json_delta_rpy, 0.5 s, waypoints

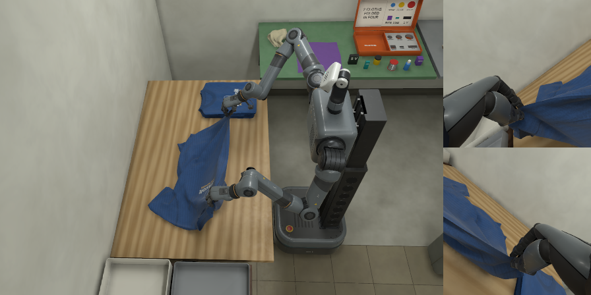R 540 -252 174, 18 1 -98, 98 3 18, 0, tips 15 37 124, 24 51 125, 6 50 126, -13 47 121. L 588 316 231, 35 1 -94, -94 -3 -35, 0, tips 16 -38 125, 24 -54 125, 6 -52 127, -13 -48 121. Base. Camera 443 1104 1758, 6 -58 -81, -100 -4 -5

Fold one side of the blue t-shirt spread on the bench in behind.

{"right": {"position": {"x": -33.5, "y": -0.7, "z": -29.7}, "rotation": {"roll": -0.2, "pitch": 4.6, "yaw": 0.4}, "thumb": {"thumb_x": 5.7, "thumb_y": 31.2, "thumb_z": -14.3}, "index": {"index_x": -1.9, "index_y": -17.7, "index_z": -8.6}, "middle": {"middle_x": 0.0, "middle_y": -11.7, "middle_z": -6.1}, "ring": {"ring_x": -0.1, "ring_y": 0.7, "ring_z": 0.0}}, "left": {"position": {"x": -12.5, "y": -5.9, "z": -9.9}, "rotation": {"roll": 0.2, "pitch": 1.2, "yaw": 0.0}, "thumb": {"thumb_x": 5.0, "thumb_y": -32.3, "thumb_z": -14.6}, "index": {"index_x": -1.1, "index_y": 18.7, "index_z": -8.7}, "middle": {"middle_x": 0.0, "middle_y": 13.2, "middle_z": -6.9}, "ring": {"ring_x": -0.4, "ring_y": -0.3, "ring_z": -0.1}}, "base": {"forward": 0.2, "left": 0.0, "turn_left": 0.0}}
